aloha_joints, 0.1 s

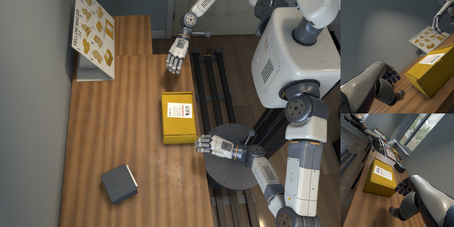R joints 29 78 -60 118 122 -25 -68, 404 -215 138, 13 31 -94, 37 86 34, 45, tips 15 17 124, 21 77 126, 4 77 125, -12 77 122, -28 80 109. L joints 30 69 -106 132 105 63 -64, 337 166 113, 61 -26 -74, -69 29 -67, 29, tips 15 -25 124, 21 -68 125, 4 -68 125, -12 -69 121, -28 -71 110. Torso joints 760. Camera 568 620 1256, -8 -47 -88, -100 8 5
[0.518, 1.198, -1.847, 2.305, 1.840, 1.098, -1.120, 0.30, 0.015, -0.025, 0.124, 0.021, -0.068, 0.125, 0.004, -0.068, 0.125, -0.012, -0.069, 0.121, -0.028, -0.071, 0.110, 0.505, 1.367, -1.056, 2.064, 2.124, -0.437, -1.193, 0.47, 0.015, 0.017, 0.124, 0.021, 0.077, 0.126, 0.004, 0.077, 0.125, -0.012, 0.077, 0.122, -0.028, 0.080, 0.109, 0.760]

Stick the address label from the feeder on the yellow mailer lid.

done
